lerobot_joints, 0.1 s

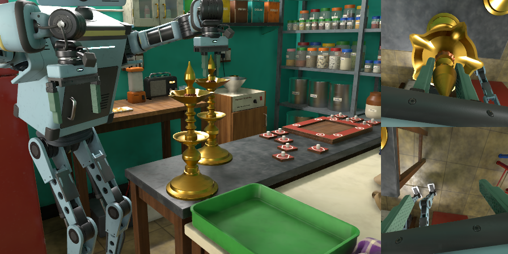R joints -45 115 71 99 101 -92 33, 477 -398 265, 0 0 -100, 0 -100 0, 110. L joints 124 17 -92 67 -78 98 -159, 577 102 313, -1 0 -100, -50 -86 1, 33. Torso joints 458. Base. Camera 1151 -949 449, -51 82 -26, 85 53 -2
{"right_j1.pos": -45.1, "right_j2.pos": 115.2, "right_j3.pos": 71.2, "right_j4.pos": 99.2, "right_j5.pos": 100.7, "right_j6.pos": -91.7, "right_j7.pos": 32.9, "right_grip.pos": 100, "left_j1.pos": 124.5, "left_j2.pos": 16.8, "left_j3.pos": -91.7, "left_j4.pos": 67.1, "left_j5.pos": -77.9, "left_j6.pos": 97.6, "left_j7.pos": -159.2, "left_grip.pos": 30, "t1.pos": 457.6, "forward.pos": 0.0, "left.pos": 0.0, "turn_left.pos": 0.0}

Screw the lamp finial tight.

{"right_j1.pos": -45.1, "right_j2.pos": 115.2, "right_j3.pos": 71.1, "right_j4.pos": 99.3, "right_j5.pos": 100.7, "right_j6.pos": -91.7, "right_j7.pos": 32.9, "right_grip.pos": 100, "left_j1.pos": 124.7, "left_j2.pos": 16.4, "left_j3.pos": -91.9, "left_j4.pos": 66.8, "left_j5.pos": -78.0, "left_j6.pos": 98.0, "left_j7.pos": -157.3, "left_grip.pos": 39, "t1.pos": 457.8, "forward.pos": 0.0, "left.pos": 0.1, "turn_left.pos": 0.0}
